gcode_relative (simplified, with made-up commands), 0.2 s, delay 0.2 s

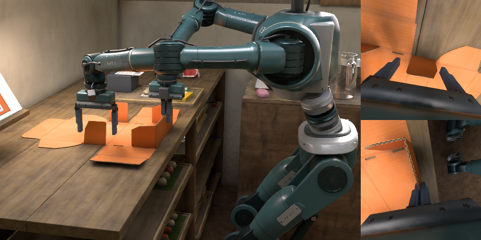R 424 43 58, 2 1 -100, -100 -1 -2, 3. L 614 180 50, 0 0 -100, 100 2 0, 102. Base. Camera 32 1606 552, 21 -93 -30, -98 -22 1

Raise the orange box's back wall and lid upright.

T1 G91 G1 X0.0 Y0.0 Z0.0 A0.0 B0.0 C0.0 S0.0
T2 G91 G1 X-9.7 Y-0.3 Z6.4
M100 (base) 0.3 0.0 0.0
